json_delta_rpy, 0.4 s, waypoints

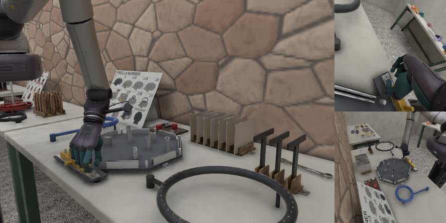R 260 -271 858, -1 0 -100, -57 -82 0, 12, tips 17 28 106, 17 66 108, 6 44 74, -10 40 66, -21 39 59. Base. Camera 157 -1024 1189, 41 89 -22, 91 -42 -2

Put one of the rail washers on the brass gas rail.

{"arm": {"position": {"x": 1.4, "y": 0.3, "z": -21.0}, "rotation": {"roll": -0.2, "pitch": -0.4, "yaw": -0.2}, "thumb": {"thumb_x": -0.1, "thumb_y": 0.2, "thumb_z": 0.0}, "index": {"index_x": -0.3, "index_y": -0.2, "index_z": -0.1}, "middle": {"middle_x": 0.0, "middle_y": 0.1, "middle_z": 0.0}, "ring": {"ring_x": -0.1, "ring_y": 0.3, "ring_z": -0.2}, "little": {"little_x": -0.4, "little_y": 0.1, "little_z": -0.5}}, "base": {"forward": -0.1, "left": -0.1, "turn_left": 0.0}}
